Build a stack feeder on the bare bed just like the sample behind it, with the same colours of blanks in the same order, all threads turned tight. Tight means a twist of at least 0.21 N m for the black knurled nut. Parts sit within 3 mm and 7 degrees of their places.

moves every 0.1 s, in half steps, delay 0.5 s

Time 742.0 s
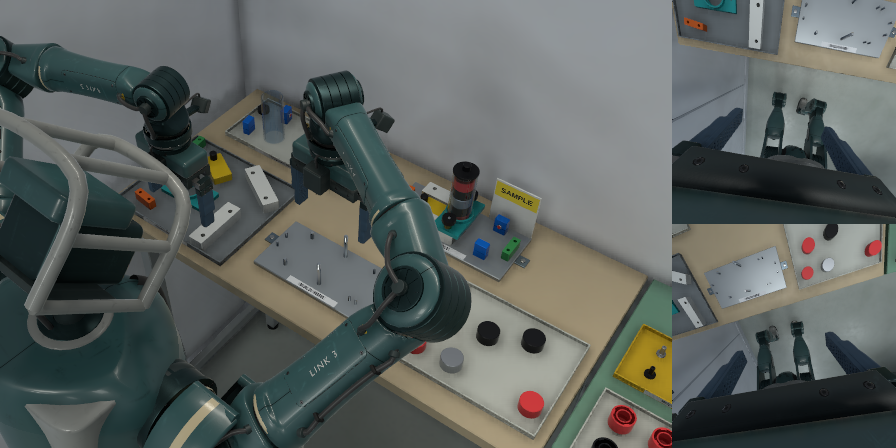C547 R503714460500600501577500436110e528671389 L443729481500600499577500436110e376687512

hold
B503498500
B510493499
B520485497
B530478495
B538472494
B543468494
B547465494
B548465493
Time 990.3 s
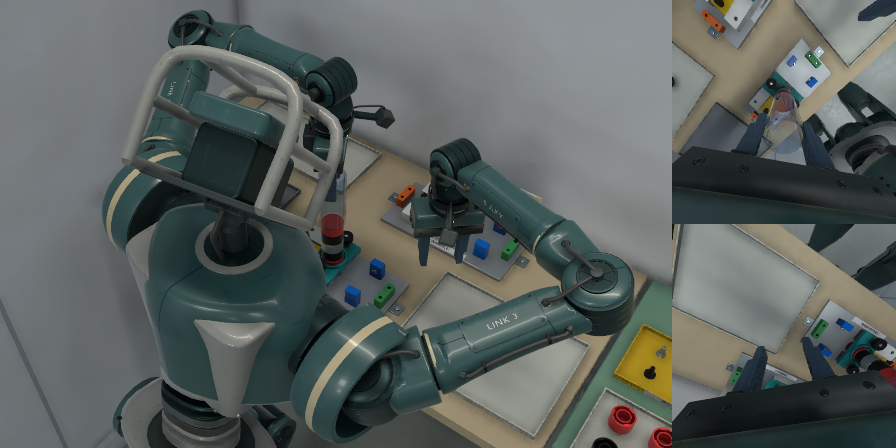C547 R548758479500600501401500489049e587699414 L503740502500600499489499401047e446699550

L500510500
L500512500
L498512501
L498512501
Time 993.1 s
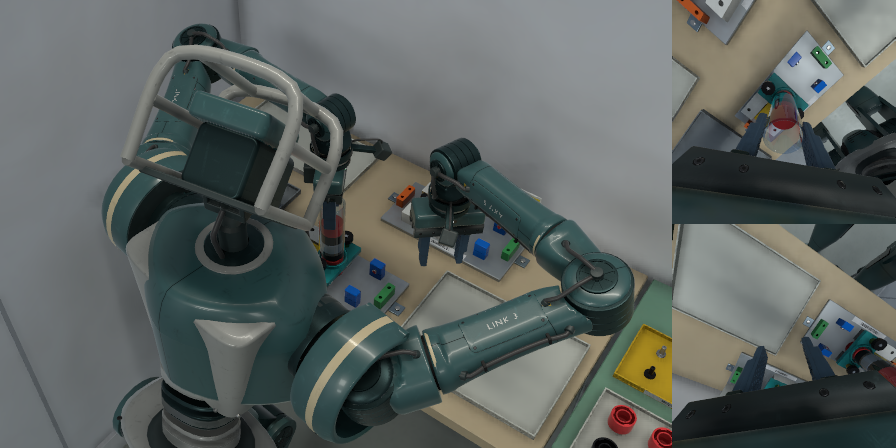C547 R548758479500600501401500489049e587699414 L503756502500600500489500401047e446707552

hold
hold
hold
L500504500
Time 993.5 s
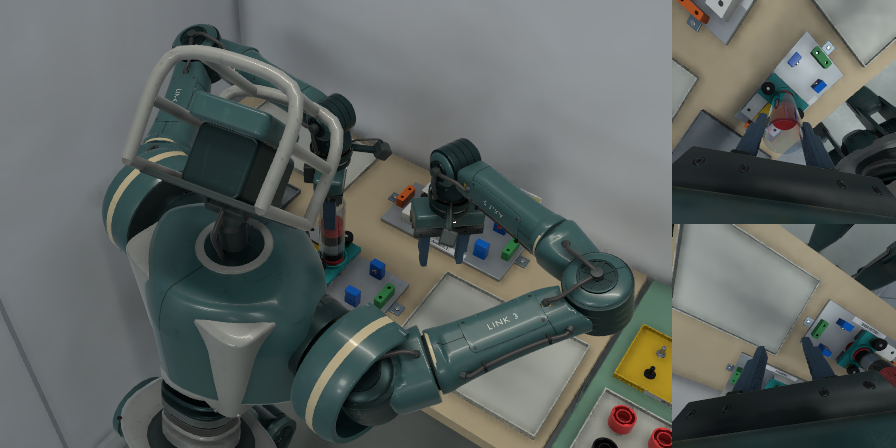C547 R548758479500600501401500489049e587699414 L503756502500600499489499401047e446707552

L502510499503500501500
L502514499
L500500500500500500490
hold
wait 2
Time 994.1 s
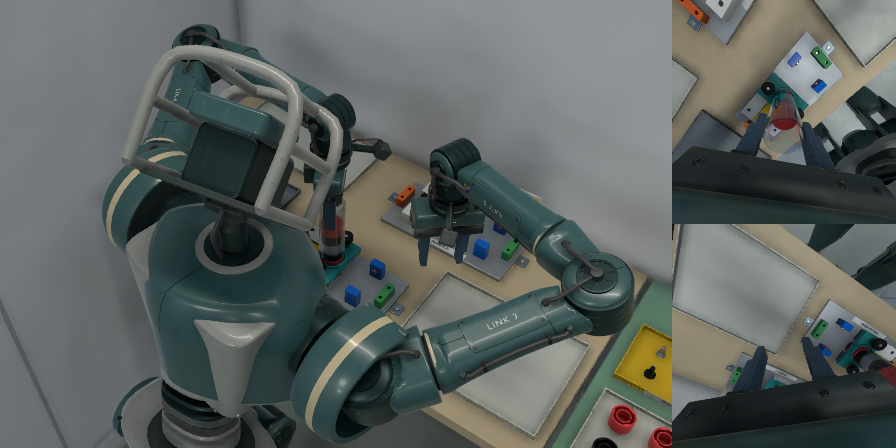C547 R548758479500600501401500489049e587699414 L503756502501600500489500401047e446707552

hold
hold
L500500500498500501504
L499502498
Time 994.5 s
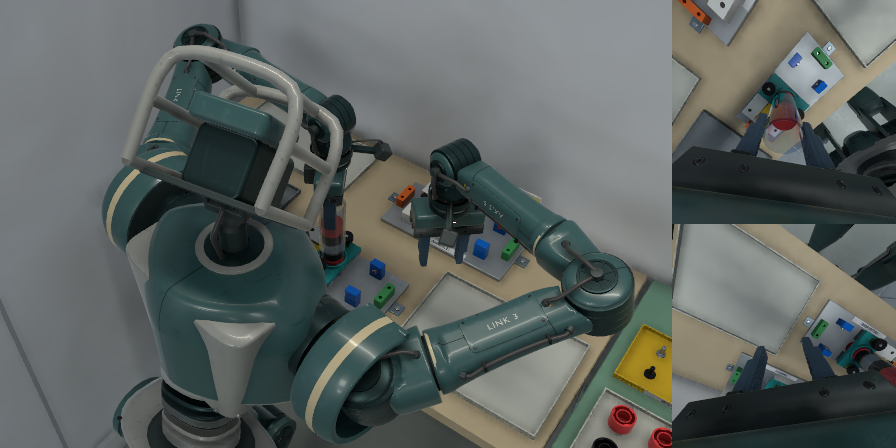C547 R548758479500600500401500489049e587699414 L503757502501600500489501401047e447707552

L499506498498500501500
L499510498
L499512498498500501490
L499512498
L500510500
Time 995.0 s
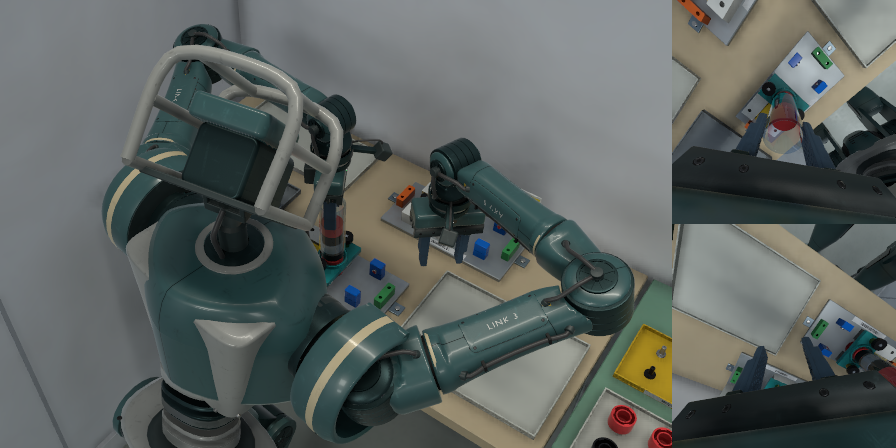C547 R548758479500600501401500489049e587699414 L503757502500600500489500401047e447707552

L500510500
L500510500
hold
L500502500
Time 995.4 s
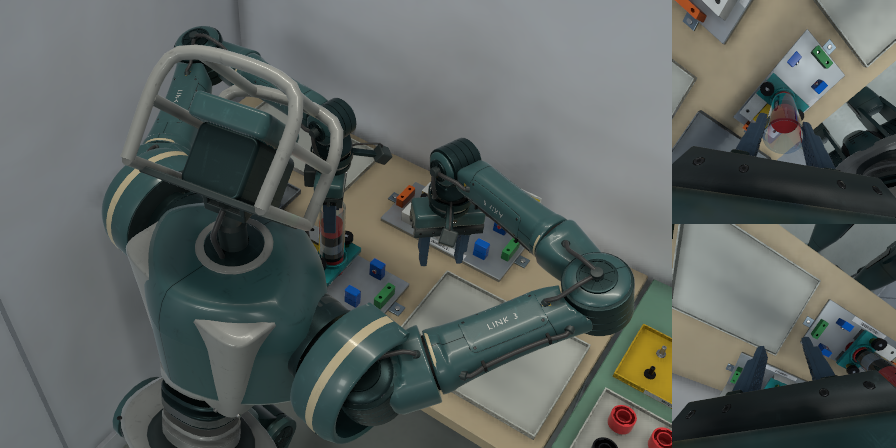C547 R548758479500600501401500489049e587699414 L503759502500600499489499401047e447708552

L500502500
hold
hold
hold
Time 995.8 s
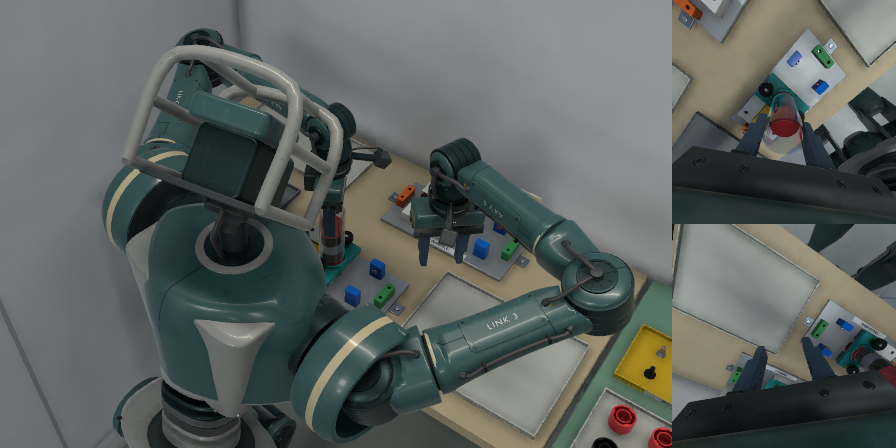C547 R548758479500600501401500489049e587699414 L503761502500600499489499401047e447710552

hold
L501500502
L502502504502500499500
L502506504
L501510502
L500510500
L498510501
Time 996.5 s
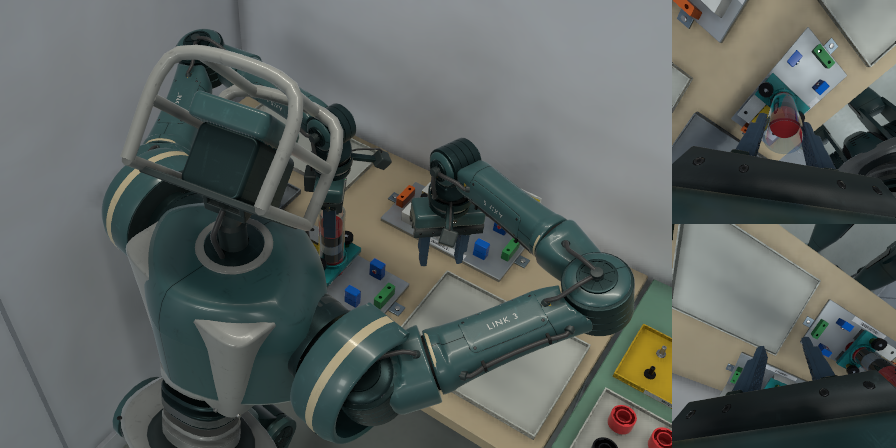C547 R548758479500600501401500489049e587699414 L503761502500600499489499401047e447710552

L498514501
L500500500
hold
hold
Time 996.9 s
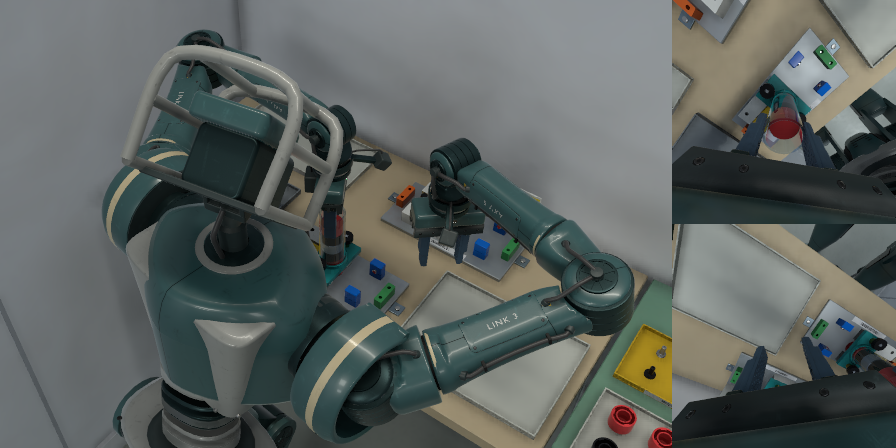C547 R548758479500600501401500489049e587699414 L503762502500600500489500401047e447710553

hold
hold
hold
hold
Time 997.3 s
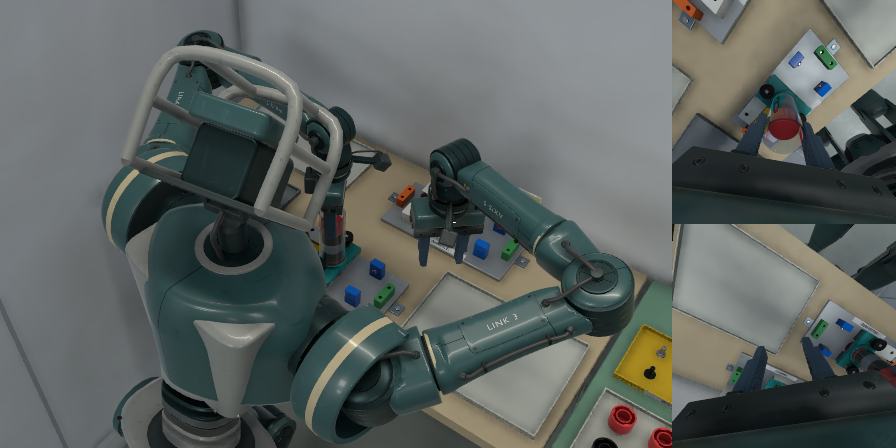C547 R548758479500600501401500489049e587699414 L503762502501600500489500401047e447710553

L499498498
hold
L500502500
L500506500
L500508500
L500508500
L500508500
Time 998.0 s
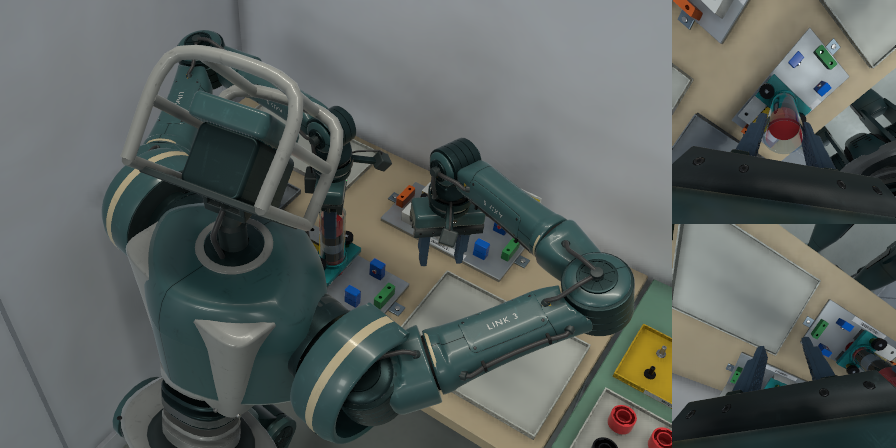C547 R548758479500600501401500489049e587699414 L503762502500600500489500401047e447710553

L500508500
hold
hold
L500500500500500500510
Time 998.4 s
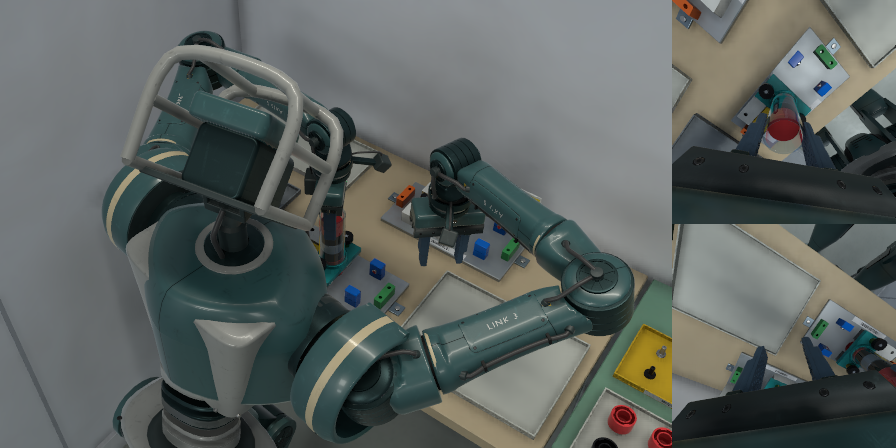C547 R548758479500600501401500489049e587699414 L503763502500600500489500401047e447711553

hold
hold
hold
hold
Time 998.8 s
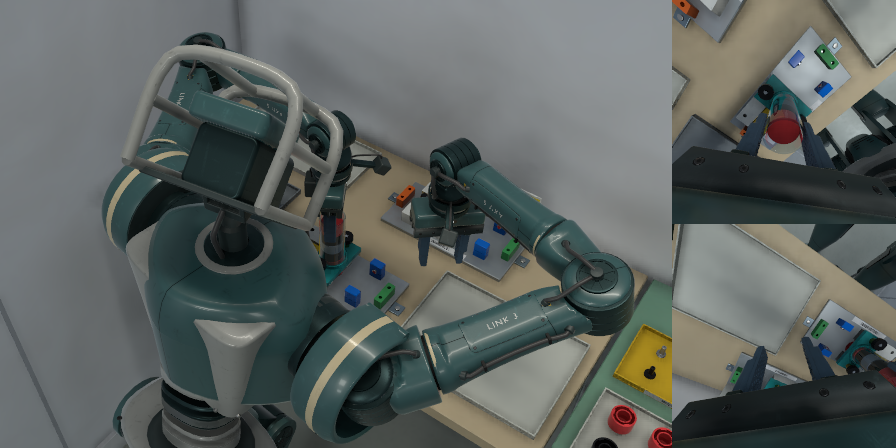C547 R548758479500600501401500489049e587699414 L503764502500600500489500401047e447712553

L500488500
L500472500
L500454500
L501442502
L501448515498490501500
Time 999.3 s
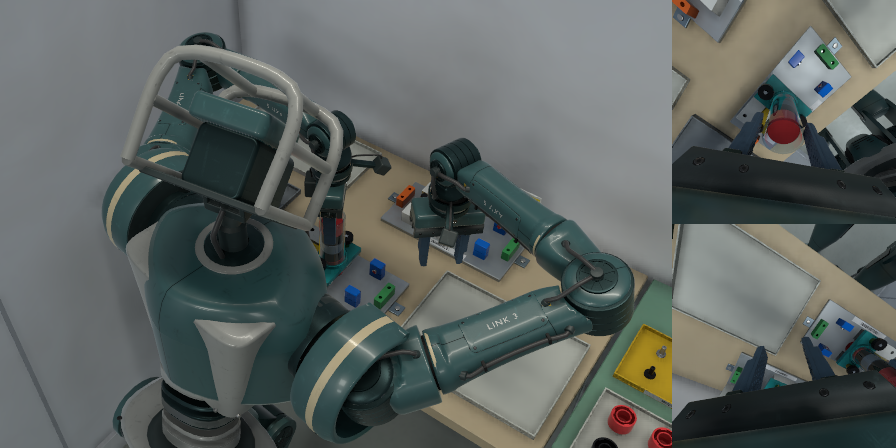C547 R548758479500600501401500489049e587699414 L503764502500600500489500401057e447712553

L500464536498478501495
L498484570500464500500
L497500599502452499491e440504505
L497518622500448500500
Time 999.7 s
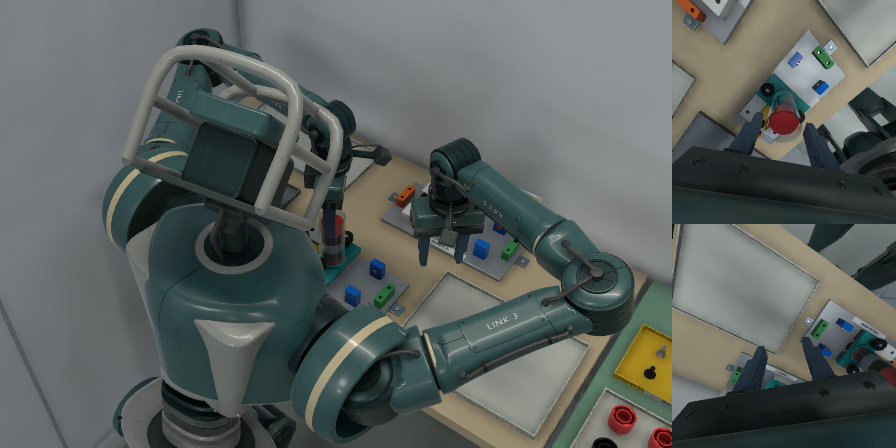C547 R548758479500600501401500489049e587699414 L503758502500600500489500401057e447709552

L496526629501448502496
L496534633501448502500
L496538633503448501497
L497542631503450501500
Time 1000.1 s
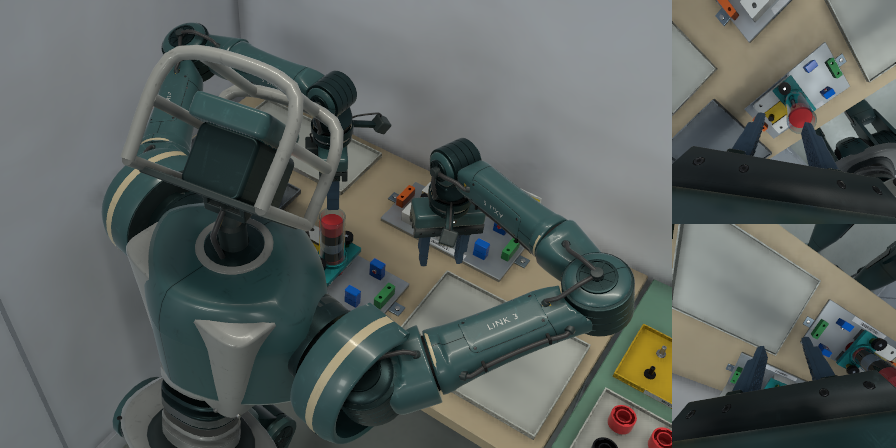C547 R548758479500600501401500489049e587699414 L503751515501600500513499401048e438707553

L497546631503450501500
L497550631502450499500
L498552628502450499497e510514502
L497554617503452501500
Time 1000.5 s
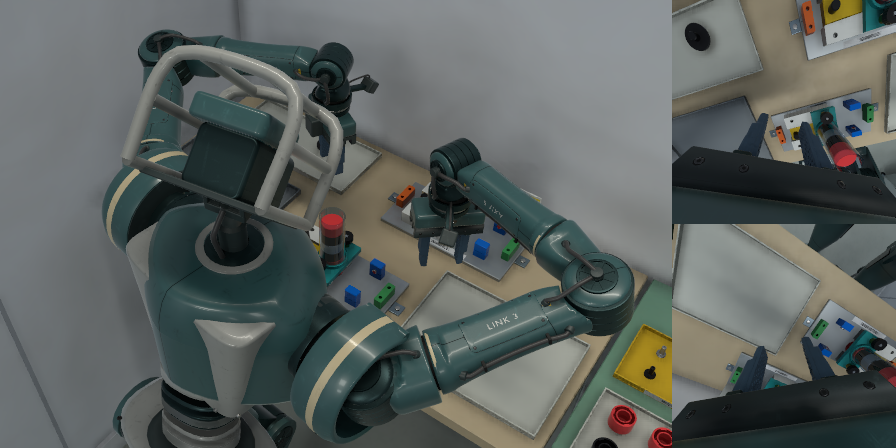C547 R548758479500600501401500489049e587699414 L503757539500600499545499410041e430711553

L500552605503454501500
L500552582502460499500
L499546563502464499500
L501538538502478499500
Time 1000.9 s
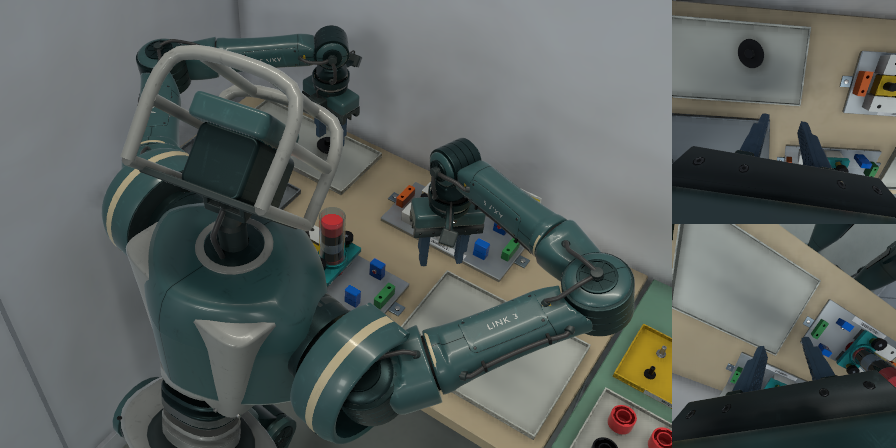C547 R548758479500600501401500489049e587699414 L502766566500600499574499432038e428716554

L503526516502490499500
L504516503
hold
L500502500
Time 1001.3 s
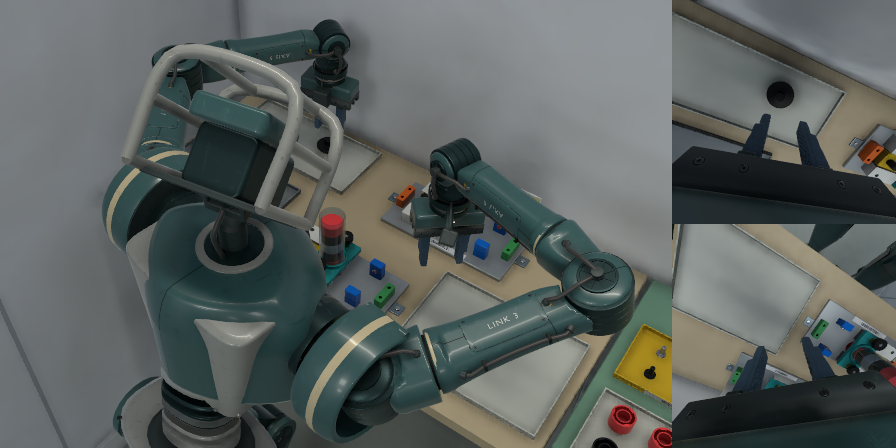C547 R548758479500600501401500489049e587699414 L502777586500600499591500459038e434719554

hold
hold
L498510501500500500497
L499520503
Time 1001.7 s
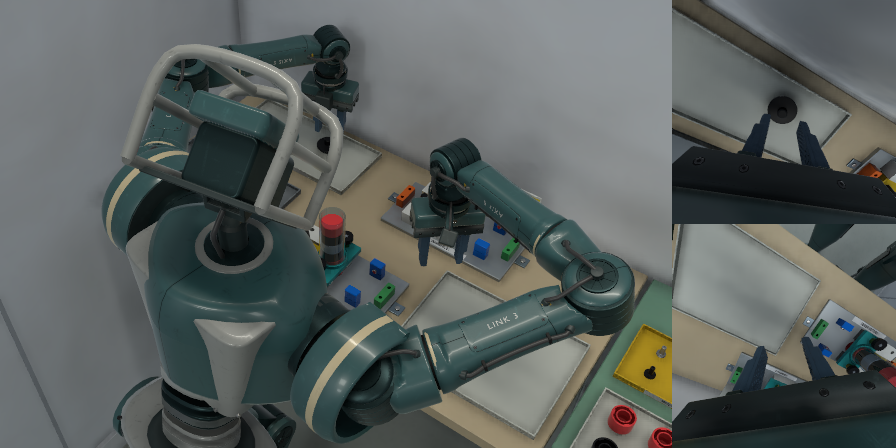C547 R548758479500600501401500489049e587699414 L503781589500600499594500466038e436722554

L497532504501502502497
L497536504
L497532504
L499520503
L500508500
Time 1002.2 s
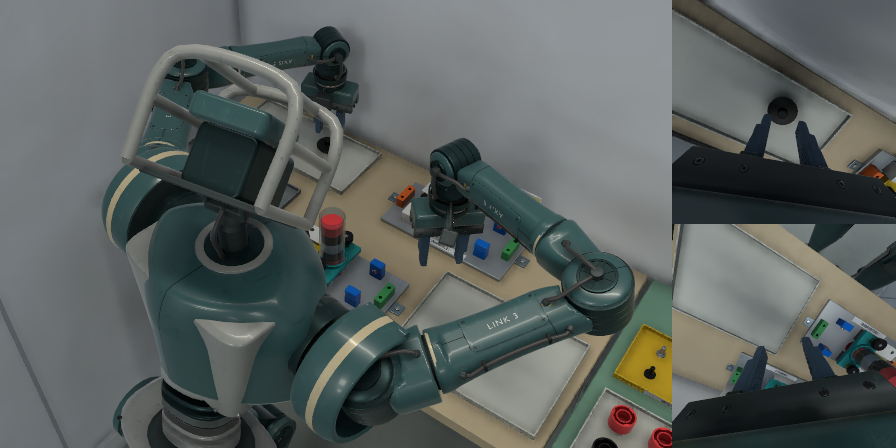C547 R548758479500600501401500489049e587699414 L502783590500600500594500466035e436722554

hold
hold
L500500500500500500477
hold
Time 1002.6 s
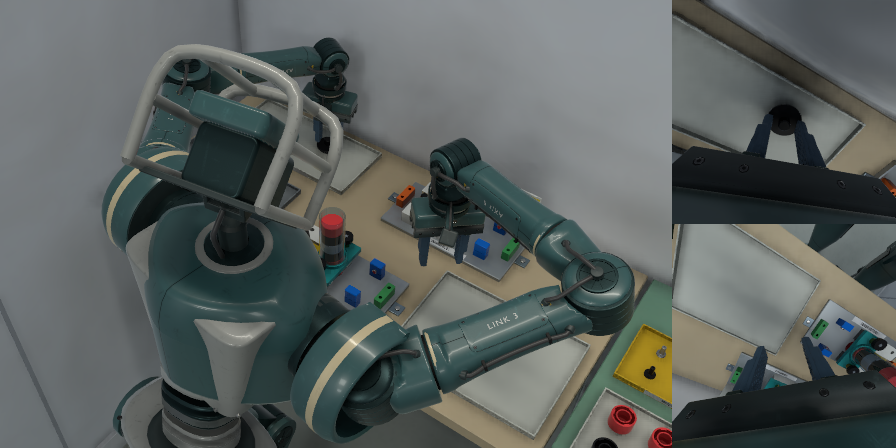C547 R548758479500600501401500489049e587699414 L502789590499600500594500465032e437725554

hold
hold
hold
hold
L500502500500500500494
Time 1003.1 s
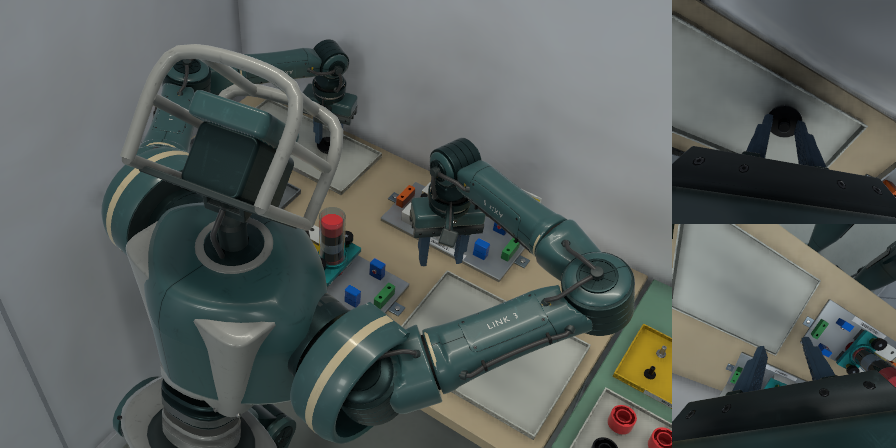C547 R548758479500600501401500489049e587699414 L502790590500600500594500465031e437725554

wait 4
L502488499
L502472495
L501450475499510498500
L501438448499522498500
L503430419500532500500
L506428397498536501500
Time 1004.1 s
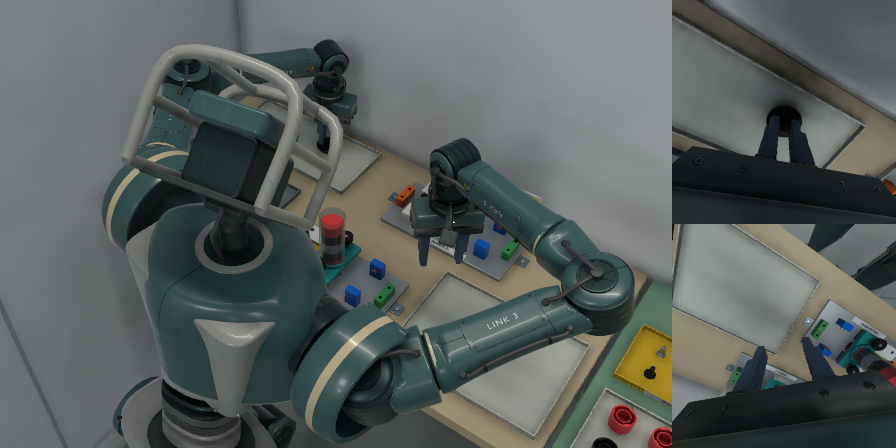C547 R548758479500600501401500489049e587699414 L502790590500600500594500465014e437725554

L505430382498536501500e471468496
L505434378498536501500
L506440375498534501500
L506442370497536499500
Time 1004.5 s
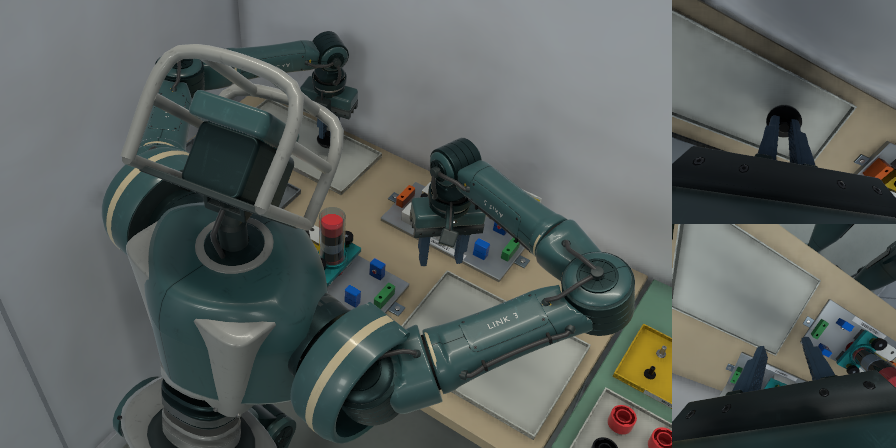C547 R548758479500600501401500489049e587699414 L502781585500600500591500458014e433722554

L506446370497536499500
L506448370498536501500
L505450369498536501500e543468497
L506456370498538501500e547460495
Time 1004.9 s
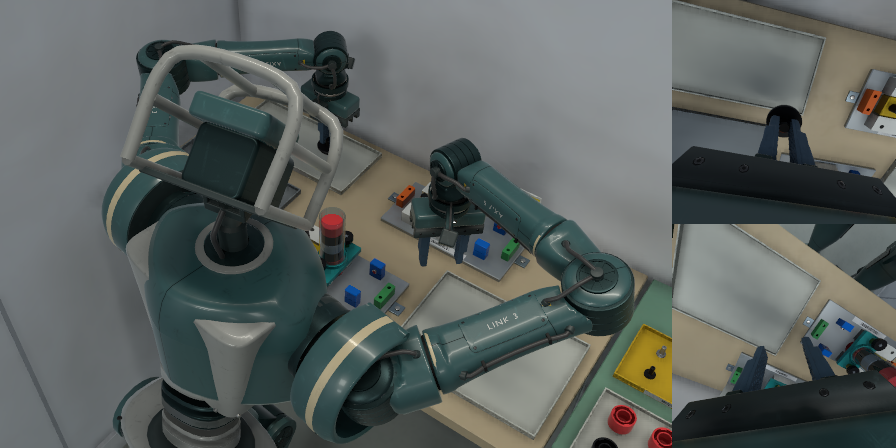C547 R548758479500600501401500489049e587699414 L502766559500600501575500434014e428715554

L505464378498536501500e555466493
L505474391498534501500e558474492
L504488413497532499500e549482492
L502500437497526499500
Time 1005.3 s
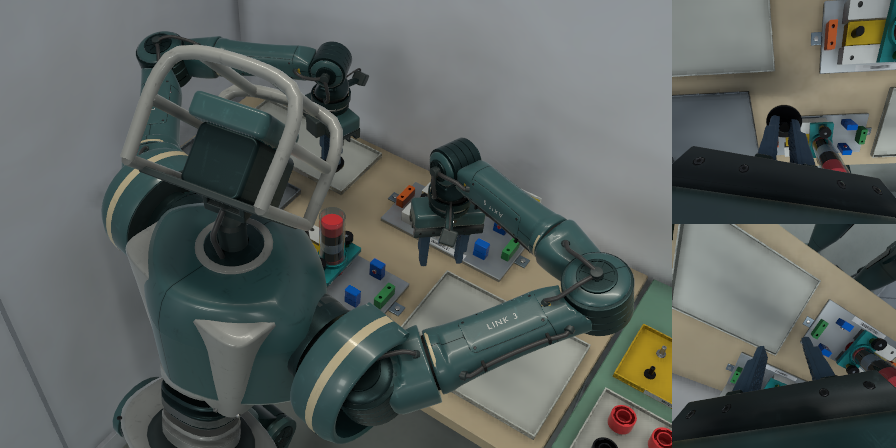C547 R548758479500600501401500489049e587699414 L503756536500600500559500419014e430711553

L501510462498516501500
L501516484
L503514496498502501500
hold
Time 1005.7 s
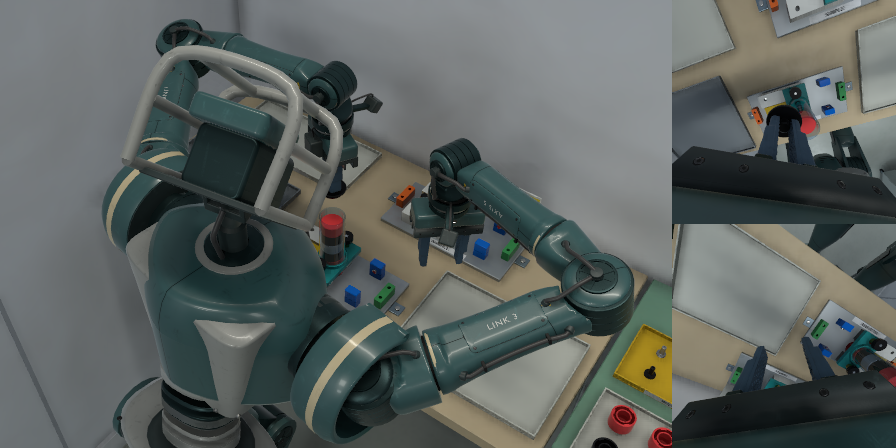C547 R548758479500600501401500489049e587699414 L503748509500600501534501406014e443703552

L500502500
hold
L500502500
hold
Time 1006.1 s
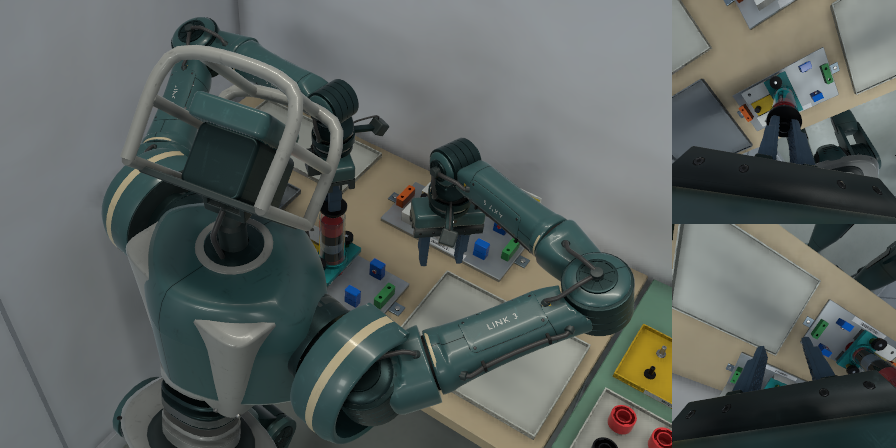C547 R548758479500600501401500489049e587699414 L503750502500600500524500403014e447703551

hold
hold
hold
hold
L497502499
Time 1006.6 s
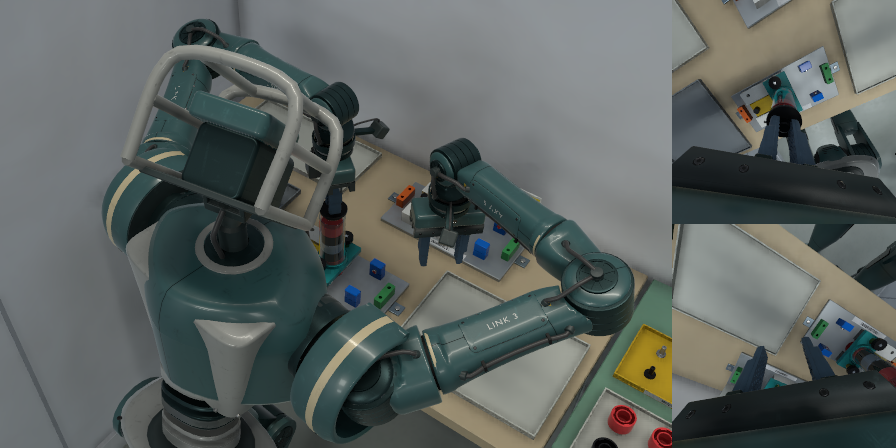C547 R548758479500600501401500489049e587699414 L503751502500600499524500403014e447704551

L496504500502500499500
L497508499
L500510500
L500512500
L500510500
L500510500
L500508500
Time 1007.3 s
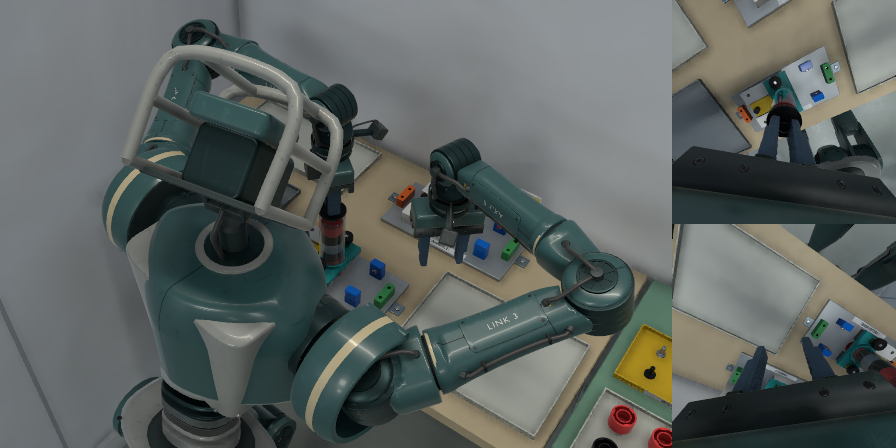C547 R548758479500600501401500489049e587699414 L503752502500600500524500403014e447704551

hold
hold
hold
L500500500500500500510
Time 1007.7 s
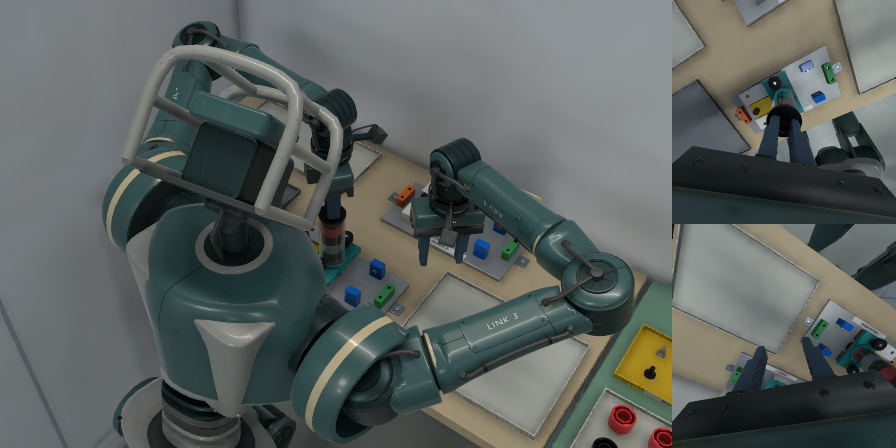C547 R548758479500600501401500489049e587699414 L503754502500600500524500403014e447705552

hold
hold
hold
L500494500
L500480500
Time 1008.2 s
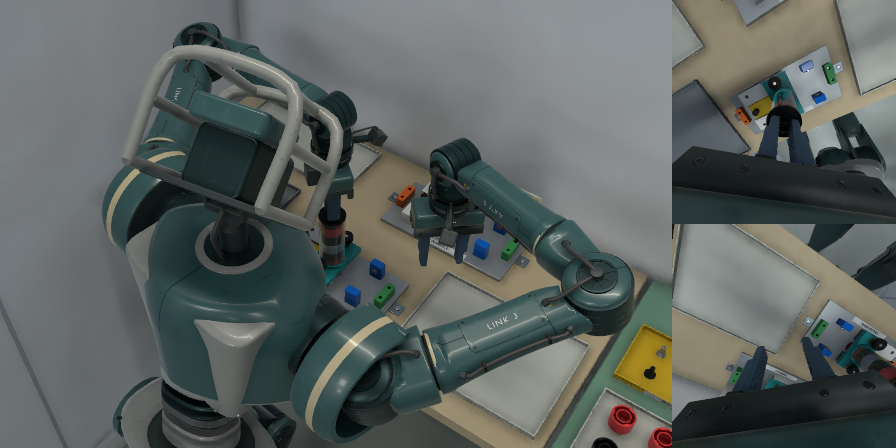C547 R548758479500600501401500489049e587699414 L503755502500600500524500403014e447706552

L499466503500498500500
L496456506500494500500
L488458526500480500500
L476468552500460500500
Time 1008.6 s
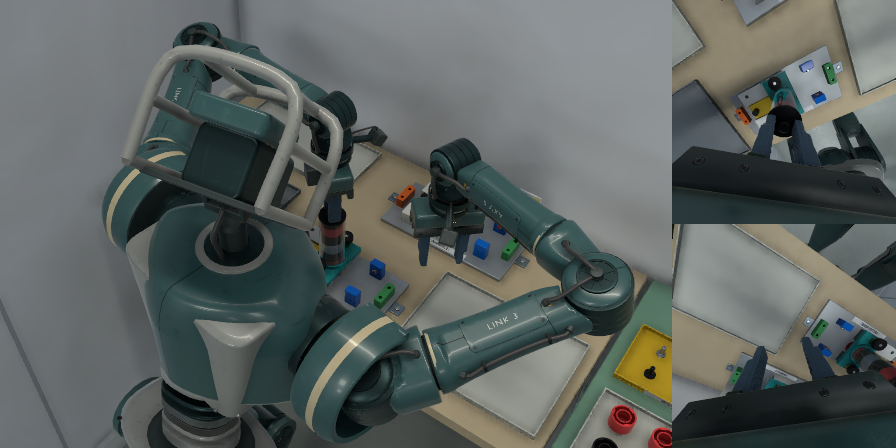C547 R548758479500600501401500489049e587699414 L503755502500600500524500403024e447706552

L462482583500444500500e416504505
L451494604500436500500e394512503
L445502616500432500500
L442510619500432500500
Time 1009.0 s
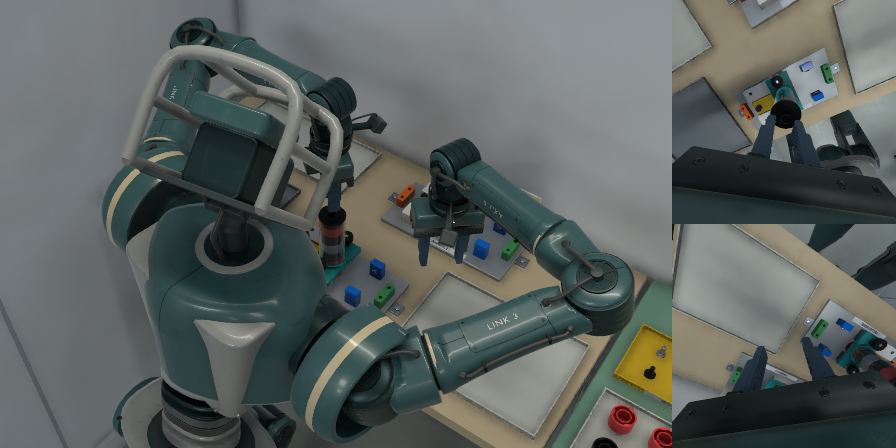C547 R548758479500600501401500489049e587699414 L502747503500600500527500404024e446703551

L445516616500434500500
L448518608501438502500
L456520593501444502500
L465520575501450502500
